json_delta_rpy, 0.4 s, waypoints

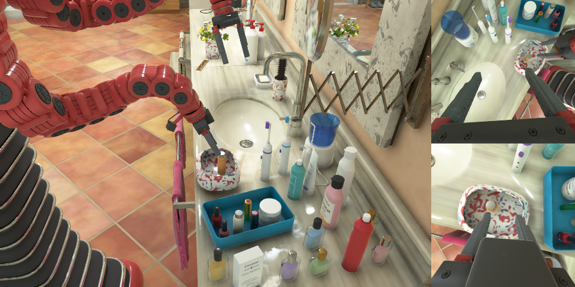R 599 28 142, 41 8 -91, 16 -99 -1, 45. L 680 200 377, 25 -35 -90, -83 -56 -1, 80. Camera 540 -879 787, 6 82 -57, 100 -7 0

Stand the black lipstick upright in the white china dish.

{"right": {"position": {"x": 41.4, "y": -170.3, "z": 5.0}, "rotation": {"roll": -0.5, "pitch": -0.7, "yaw": 1.2}}, "left": {"position": {"x": 0.6, "y": -0.3, "z": -0.3}, "rotation": {"roll": 0.1, "pitch": -0.1, "yaw": 0.0}}}
